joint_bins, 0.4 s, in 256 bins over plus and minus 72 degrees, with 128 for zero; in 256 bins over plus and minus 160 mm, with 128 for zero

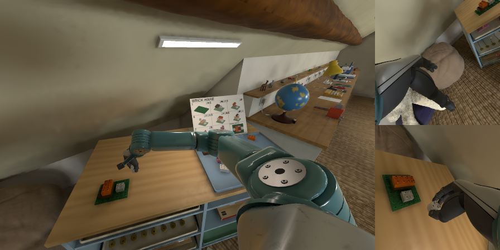R joints 66 50 -58 102 38 -75 56, 599 -279 96, 0 0 -100, 99 -15 0, 23, tips 15 29 124, 24 67 125, 6 68 125. L joints -2 64 34 123 75 -81 2, 431 419 193, 0 0 -100, -96 29 0, 96, tips 15 12 123, 21 -106 124, 4 -106 125. Torso joints 209. Base. Head -55 30. Camera 162 -74 567, 49 -71 -51, -82 -57 0

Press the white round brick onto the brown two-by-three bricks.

139 87 123 95 108 108 149 21 128 128 128 128 128 128 128 128 128 128 128 128 128 128 128 128 255 128 128 128 128 128 128 128 128 128 128 128 128 128 128 128
